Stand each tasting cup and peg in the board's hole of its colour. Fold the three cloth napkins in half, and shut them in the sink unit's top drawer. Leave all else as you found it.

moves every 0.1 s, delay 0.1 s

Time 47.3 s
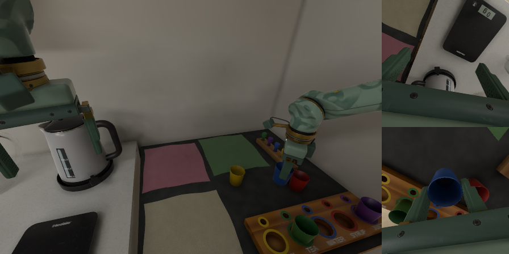C530 R575593342500600501552499586051e611503291 L445546302500600500412500453110e403501243 E472530

R521501468
R521501467
R519502465499499499500
R516504464
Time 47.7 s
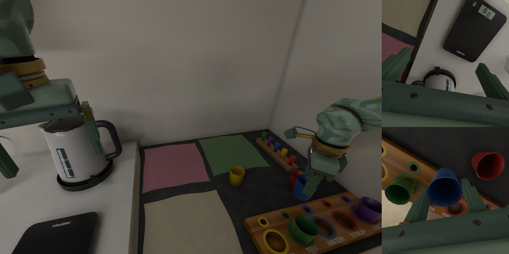C530 R585594327500600501552500586051e615498277 L445546302500600500412500453110e403501243 E472530

R513505466
R510504469
R507503476
R505502485
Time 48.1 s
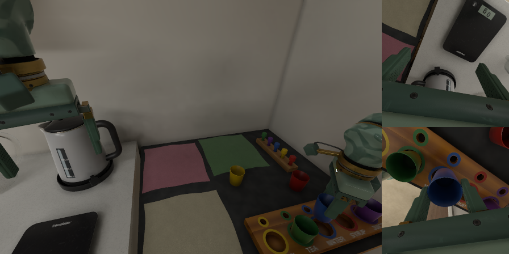C530 R590596313500600500551500586051e615494266 L445546302500600500412500453110e403501243 E472530

R503500493
hold
R500500499
hold
hold
